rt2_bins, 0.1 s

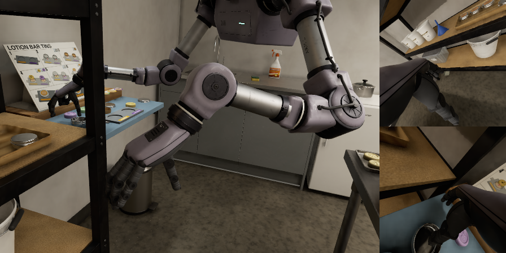R 618 -365 50, 0 0 -100, 98 -18 0, 87, tips 15 -4 125, 25 98 126, 5 98 126, -11 40 66, -27 37 59. L 473 425 138, 0 0 -100, -100 0 0, 96, tips 15 12 123, 26 -105 124, 5 -106 125, -16 -106 122, -40 -102 103. Base. Camera 586 866 424, -38 -87 -33, -92 37 7

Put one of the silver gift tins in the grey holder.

0 115 130 130 128 128 126 7 128 128 128 128 128 128 128 128 128 128 128 128 128 128 128 128 128 128 128 128 128 0 128 128 128 128 128 128 128 128 128 128 128 128 128 128 128 128 128 128
